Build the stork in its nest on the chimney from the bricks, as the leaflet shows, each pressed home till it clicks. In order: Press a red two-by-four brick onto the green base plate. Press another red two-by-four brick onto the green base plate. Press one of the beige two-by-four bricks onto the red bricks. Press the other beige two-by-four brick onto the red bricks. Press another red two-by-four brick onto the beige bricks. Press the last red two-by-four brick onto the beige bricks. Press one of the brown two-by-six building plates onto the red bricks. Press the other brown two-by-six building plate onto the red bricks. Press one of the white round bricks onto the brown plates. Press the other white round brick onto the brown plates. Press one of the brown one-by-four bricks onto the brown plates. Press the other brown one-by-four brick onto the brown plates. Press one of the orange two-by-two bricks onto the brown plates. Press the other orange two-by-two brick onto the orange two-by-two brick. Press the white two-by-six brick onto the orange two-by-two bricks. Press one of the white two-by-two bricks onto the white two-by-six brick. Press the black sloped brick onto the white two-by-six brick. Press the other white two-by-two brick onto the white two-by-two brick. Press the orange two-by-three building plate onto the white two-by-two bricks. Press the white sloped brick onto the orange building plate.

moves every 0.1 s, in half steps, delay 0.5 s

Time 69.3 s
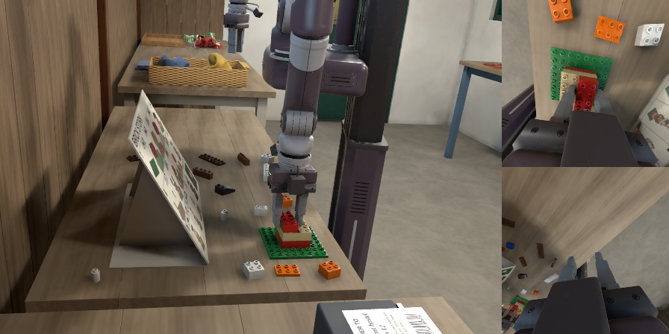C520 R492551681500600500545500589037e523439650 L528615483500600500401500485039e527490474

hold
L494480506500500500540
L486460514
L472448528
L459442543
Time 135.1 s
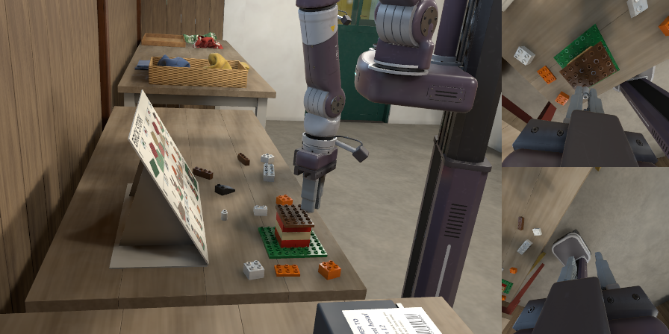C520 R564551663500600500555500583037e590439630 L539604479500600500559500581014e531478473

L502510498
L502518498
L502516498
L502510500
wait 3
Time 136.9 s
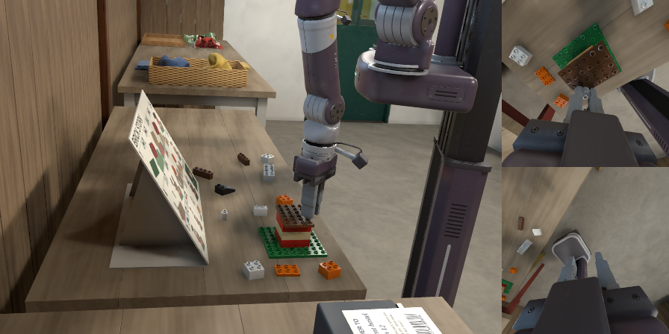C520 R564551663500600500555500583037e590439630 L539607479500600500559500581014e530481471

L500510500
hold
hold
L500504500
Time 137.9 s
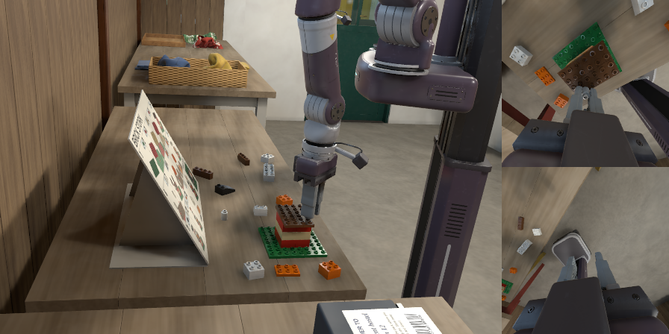C520 R564551663500600500555500583037e590439630 L539607479500600500559500581014e530481472

L502510500
L502508500
hold
L502504502
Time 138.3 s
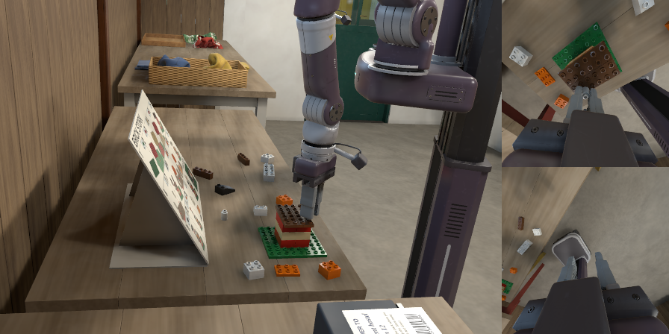C520 R564551663500600500555500583037e590439630 L538607479500600500559500581014e530482472

L502502502
hold
hold
L502502500500500500510
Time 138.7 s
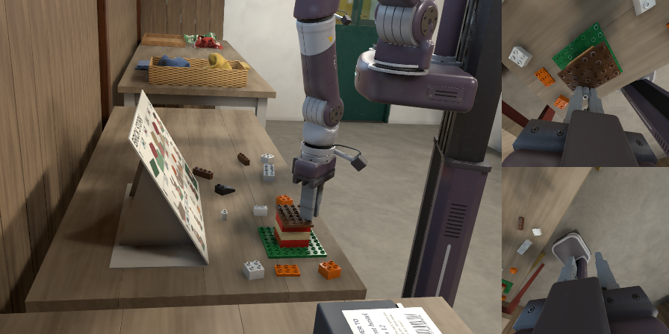C520 R564551663500600500555500583037e590439630 L538608479500600500559500581014e530483471

L502502500500500500509
hold
hold
hold
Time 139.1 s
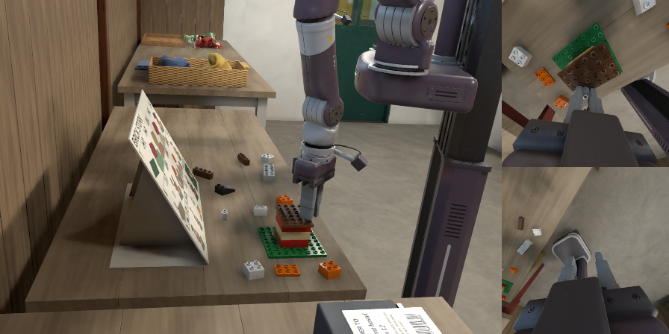C520 R564551663500600500555500583037e590439630 L538608479500600500559500581014e530482472

L502498502
hold
hold
hold
L500480502500500500508
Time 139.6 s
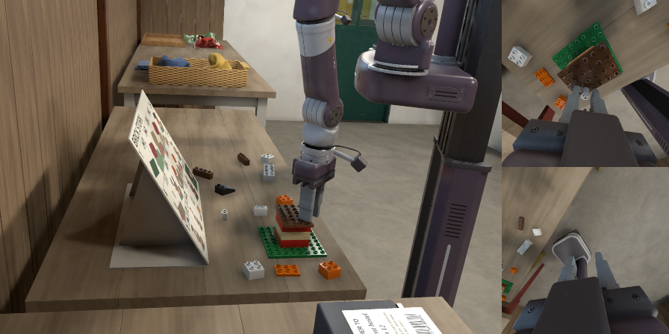C520 R564551663500600500555500583037e590439630 L538608479500600500559500581023e530483471

L494460504
L480446512
L464444527500498500500
L443460541500488500500
L425480551502478500500
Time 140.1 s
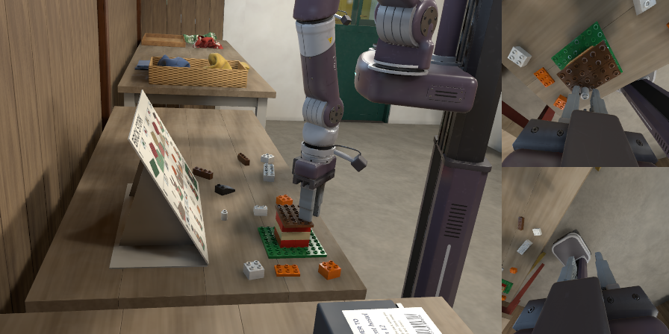C520 R564551663500600500555500583037e590439630 L538608479500600500559500581026e530483472

L419500555502466500500
L421518553502458500500
L423532551502456502500
L427542549500456502500
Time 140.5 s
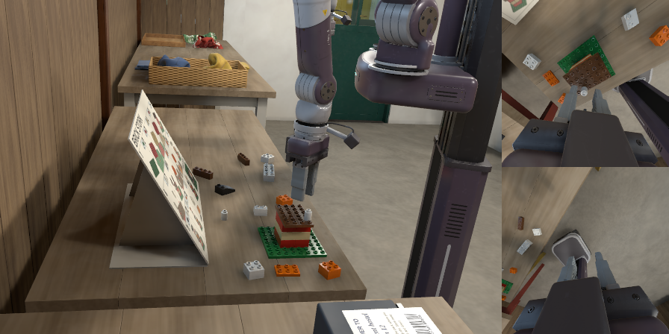C520 R564551663500600500555500583037e590439630 L532597483500600499558501582031e530472479

Re500498500 L429550547500456502500e471558548
L435556545500458500500
L443550539500464500500
L450542531500470502500
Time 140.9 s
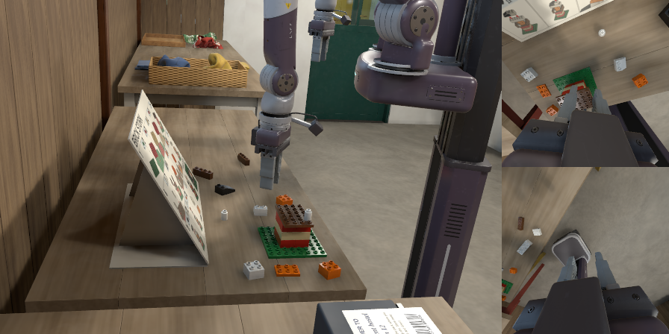C520 R564551663500600500555500583037e590439630 L513599496500600500530500595031e519473498

L468534521
L484524512500494502500
hold
L500502502
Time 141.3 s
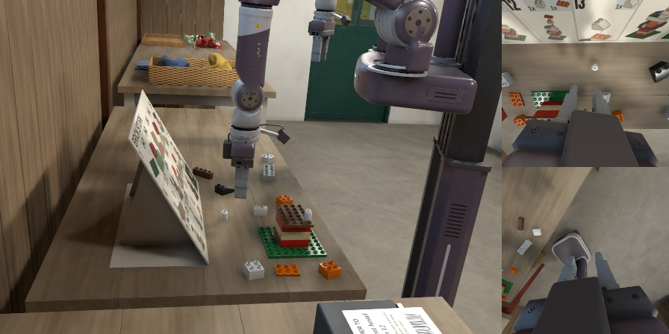C520 R564551663500600500555500583037e590438630 L499611506501600500500500600031e511486507

hold
hold
hold
L498512498
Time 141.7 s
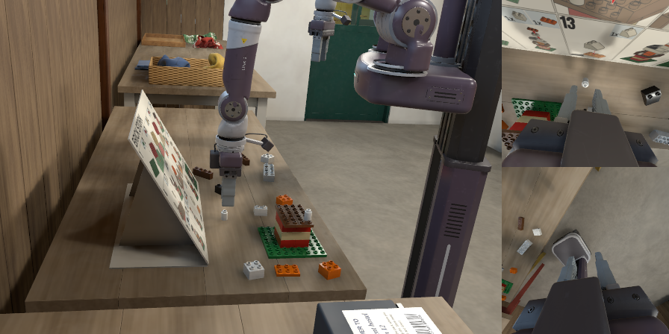C520 R564551663500600500555500583037e590438630 L494616509500600500492500600031e509492510

L496528496
L498534496
L500534498
L502524500
L502514500
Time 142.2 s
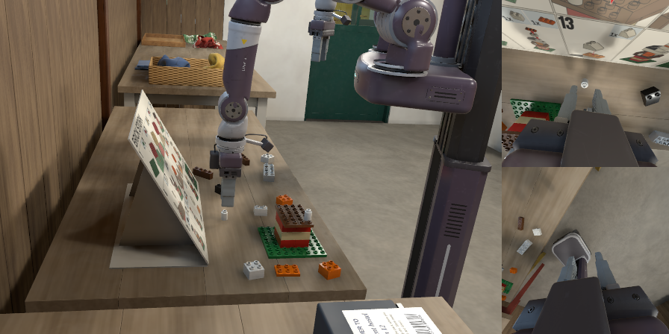C520 R564551663500600500555500583037e590438630 L494617509500600500492500600031e509493510

hold
hold
hold
L502498500500500500469
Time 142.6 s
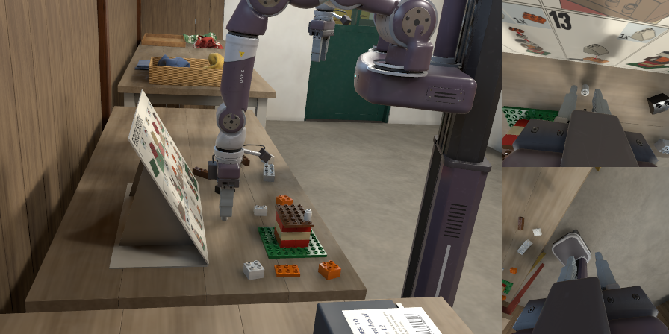C520 R564551663500600500555500583037e590438630 L493625508500600500492500600031e508500510

hold
hold
hold
hold
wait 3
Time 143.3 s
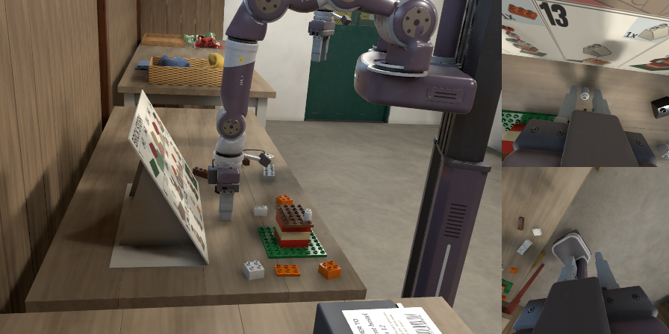C520 R564551663500600500555500583037e590438630 L493626508500600500492500600031e508501510

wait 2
L508482496
L518462490
L530446482
L544438475500498500500
L553432467500496500500
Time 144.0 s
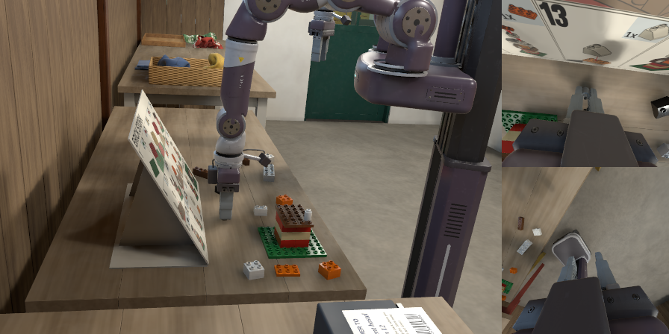C520 R564551663500600500555500583037e590438630 L493626508500600500492500600014e508501510

L563432461500494498500
Re500502500 L573444455500494498500e527442452
Re500504500 L577460453500494498500e525458446
L573478455500494498500
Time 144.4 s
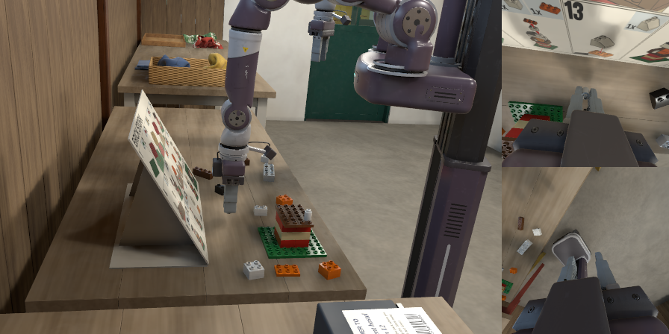C520 R564551663500600500555500583037e590438630 L498617506499600500492500600014e511489506

L565496461
L546506473
L526510486
L512506494
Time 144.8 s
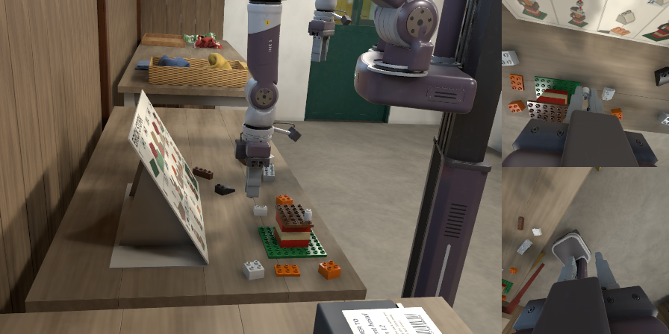C520 R564551663500600500555500583037e590439630 L512604497499600500488500599014e517477496

hold
hold
hold
L502500500
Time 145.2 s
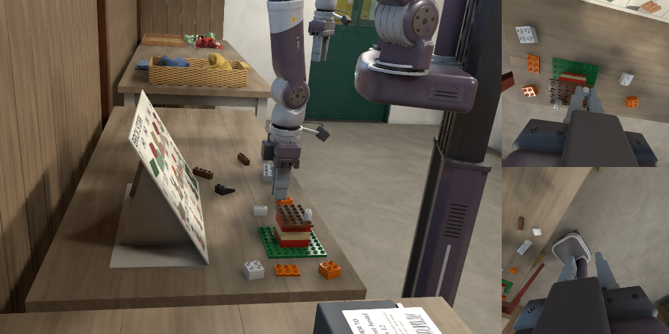C520 R564551663500600500555500583037e590439630 L524603489500600500486500599014e521477487

hold
hold
L502498500
hold
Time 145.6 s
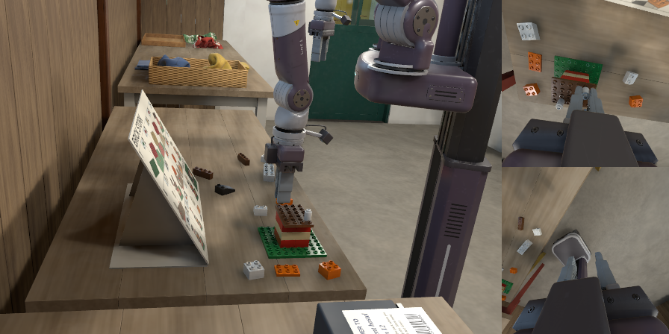C520 R564551663500600500555500583037e591439630 L524604489500600500486500599014e521477487

L502500500
L504508500
L504518500
L502516500
L502510500
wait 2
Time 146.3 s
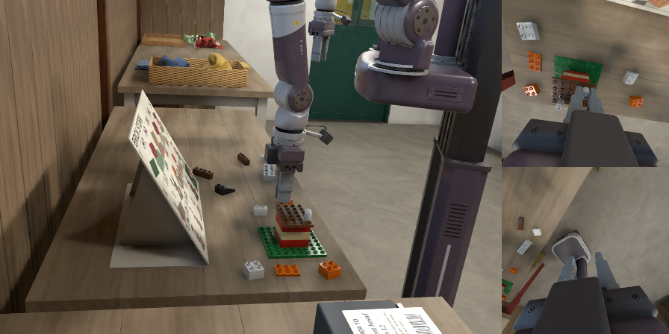C520 R564551663500600500555500583037e591439630 L524604489500600500486500599014e520479487

hold
hold
hold
L502506500
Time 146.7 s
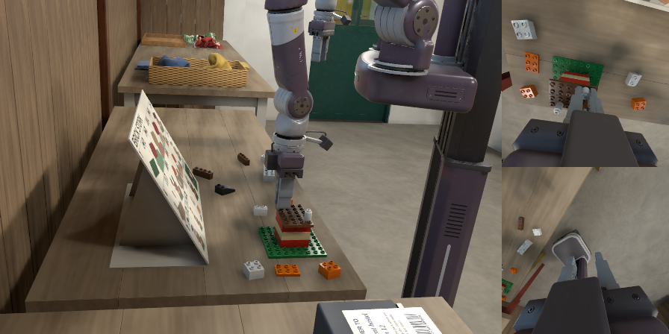C520 R564551663500600500555500583037e591439630 L525608489500600500486500599014e520481487

L502510500
L502508500
hold
L502504500
L502502500
hold
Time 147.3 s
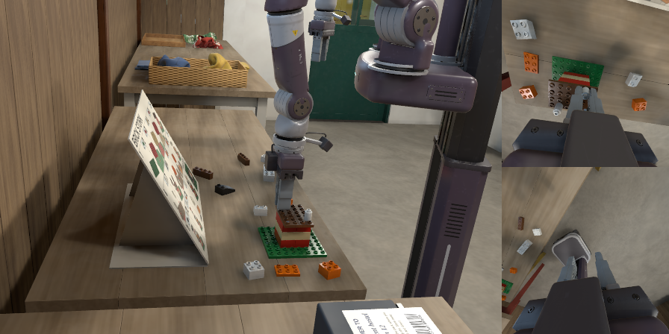C520 R564551663500600500555500583037e591439630 L525608489500600500486500599014e520482486

hold
L502502500500500500510
hold
hold
hold
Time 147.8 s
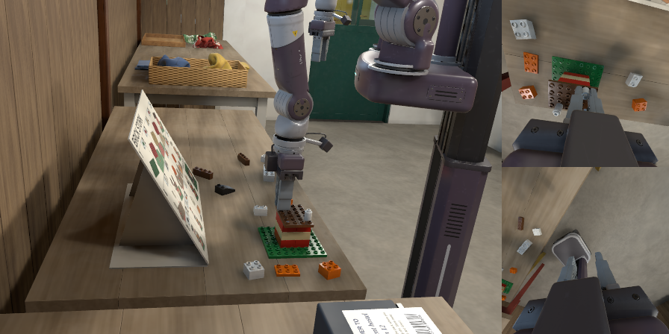C520 R564551663500600500555500583037e590439630 L525608489500600500486500599014e520482486

hold
hold
L502478502500500500507
L502456506
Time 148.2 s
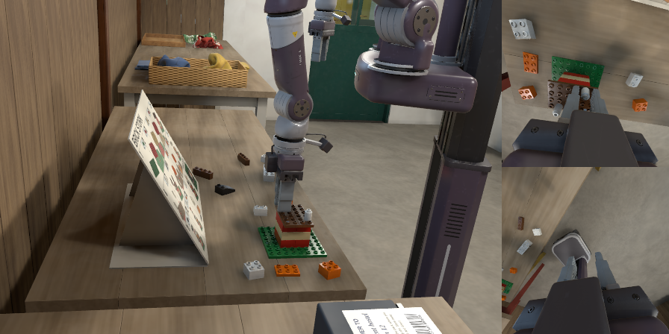C520 R564551663500600500555500583037e591439630 L525609489500600500486500599024e519482486

L498440516
L494432530
L491442558500508500500
L487462582500518500500
L486488594502526500500
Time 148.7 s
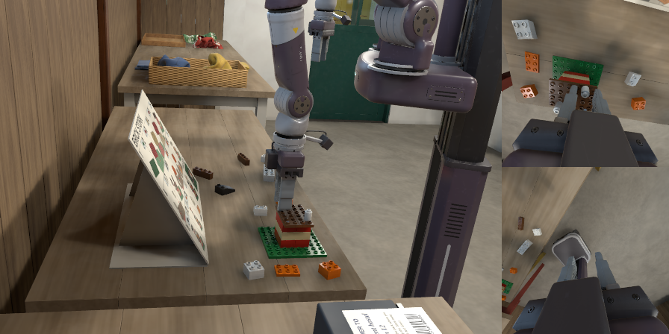C520 R564551663500600500555500583037e591439629 L525604490500600500486500599031e521478488

L484508598502532500500
L484518600502534500500
L486520600502534500500
L486520598502534500500
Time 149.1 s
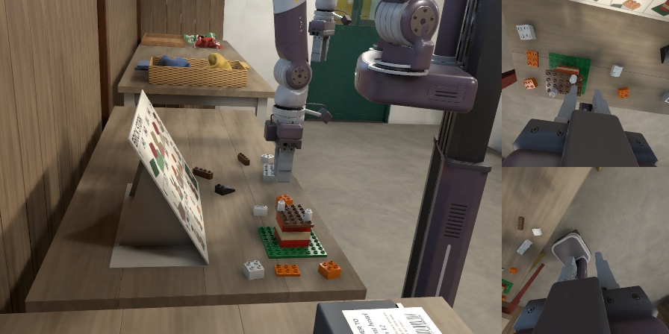C520 R564551663500600500555500583037e591439629 L523593499500600499490501599031e522468496

L486522598502534500500
L484522598502534502500
L484520598502534502500
L484520598502534500500
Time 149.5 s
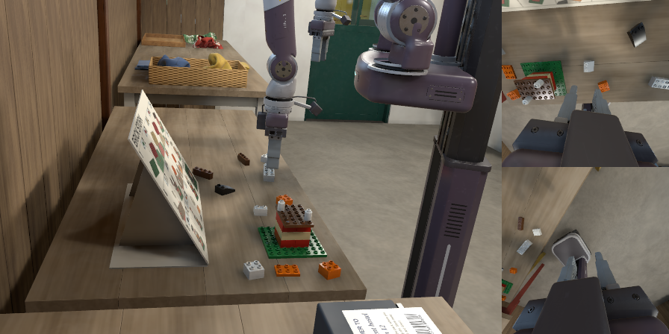C520 R564551663500600500555500583037e591439629 L519595520500600499513501599031e519468518

L484520598502536500500
Re500500500 L482520600502536502500e527530564
L482520600500534502500
L484520600500534500500
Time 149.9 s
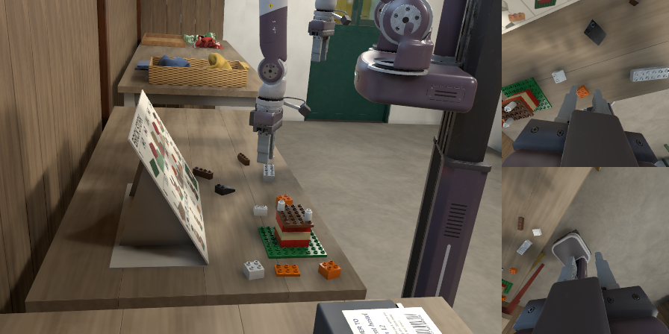C520 R564551664500600500555500583037e591439629 L516600542500600499538501593031e520473539

L484520600502534500500
L486522600502534500500
L486520600502534500500
L486520600502534502500
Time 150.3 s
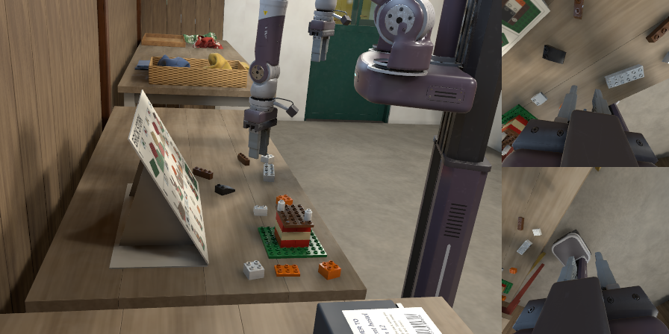C520 R564551664500600500555500583037e591439629 L512605564500600499560501580031e524479554

L486522596504534502500
L485522584504528500500
L489520570502522500500
L493518546
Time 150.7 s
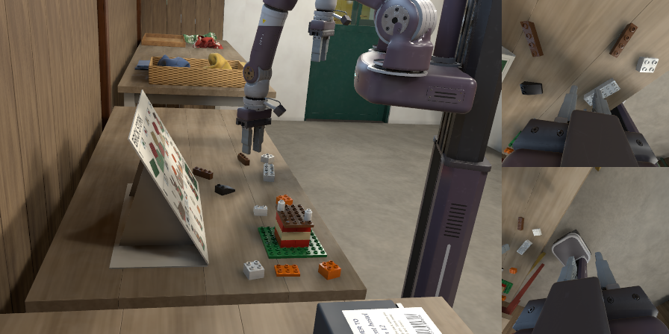C520 R564551664500600500555500583037e591439629 L508610588500600499581501559031e529490569

L496514526502504502500
L498506512
L500500504
hold
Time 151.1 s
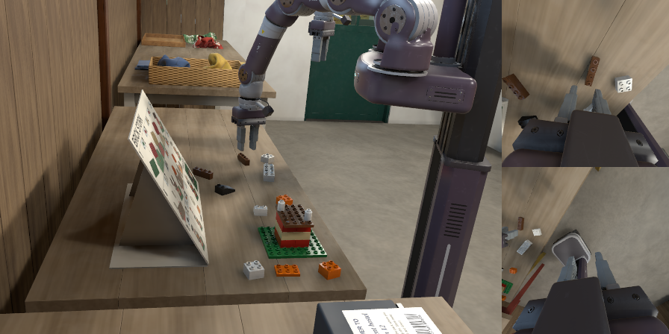C520 R564551664500600500555500583037e591439629 L505615607500600499591500541031e533503576

hold
hold
hold
hold
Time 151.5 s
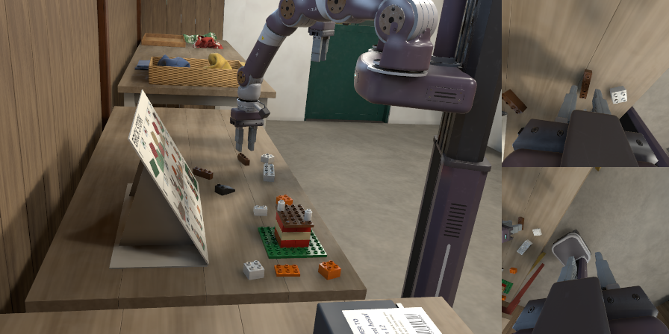C520 R564551664500600500555500583037e591439629 L504617611500600500592500540031e533507577

L500498496
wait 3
L500512498500502500500
L500526496
L500534496
L502534498
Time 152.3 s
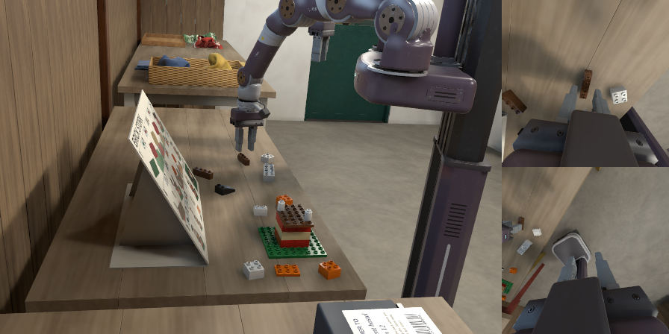C520 R564551664500600500555500583037e591439629 L504617611500600500592500540031e533507577

L502524498
L502514498
hold
hold
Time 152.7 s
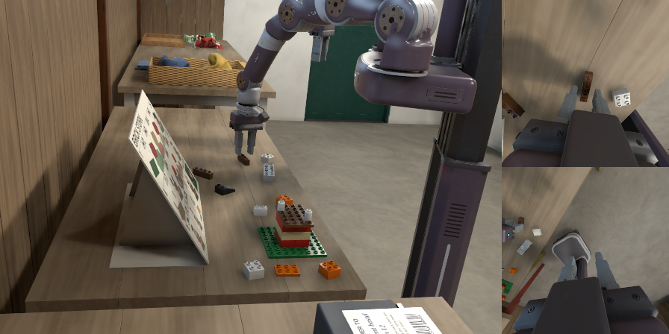C520 R564551664500600500555500583037e591439629 L504622610500600499592500539031e533512576

hold
L500498498500500500469
hold
hold
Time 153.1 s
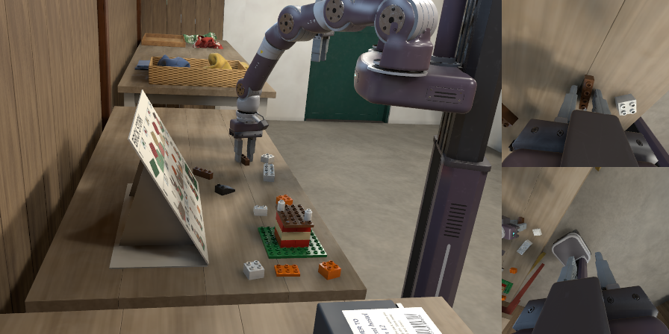C520 R564551664500600500555500583037e591439629 L504626610500600499592500539031e533516576

hold
hold
hold
L506488482
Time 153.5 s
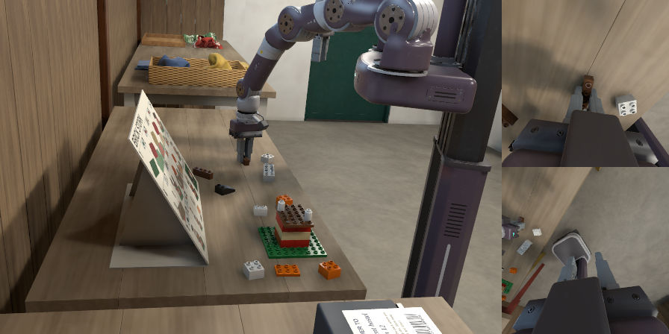C520 R564551664500600500555500583037e591439629 L504626611500600500592500539015e533516576

L509476462
L513470440500490500500
L519472422500480498500
L522474406500472498500
L524474398498466500500
L524476394498462500500
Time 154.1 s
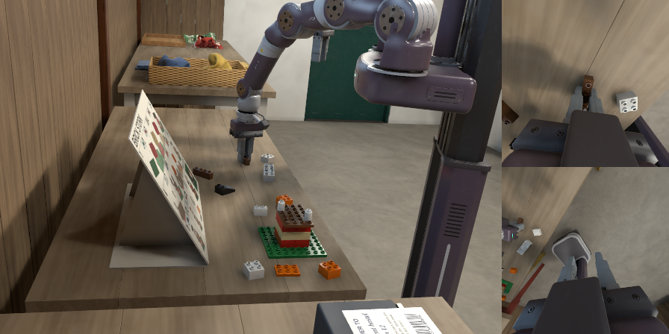C520 R564551664500600500555500583037e591439629 L505624607499600500592501539014e532511576

L524476394500462498500
L526476392500462498500
L526478394498462498500
L526478392498462500500
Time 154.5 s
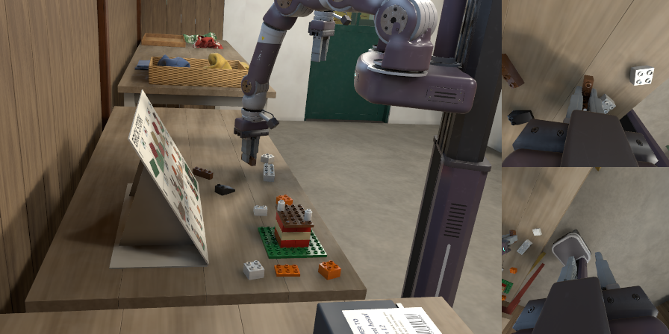C520 R564551664500600500555500583037e591439629 L508619590500600501585500553014e530500571

L524476392500462500500
L526478392500462498500
L526478394498462498500
L524478394498462500500
